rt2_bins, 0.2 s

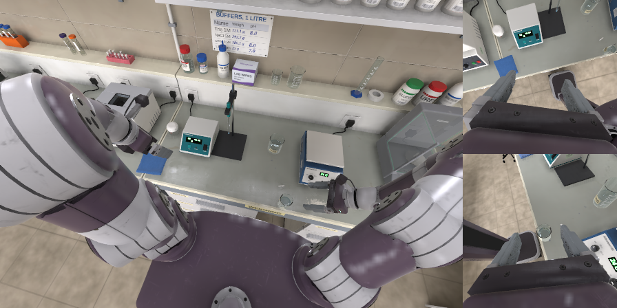R 315 -214 194, 12 73 -67, 99 -16 1, 80. L 286 320 397, 39 -10 -92, -41 -91 -8, 94. Camera 8 15 885, 52 12 -85, 23 -97 0

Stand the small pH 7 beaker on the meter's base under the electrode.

0 126 123 101 134 128 127 37 128 128 128 128 128 128 0
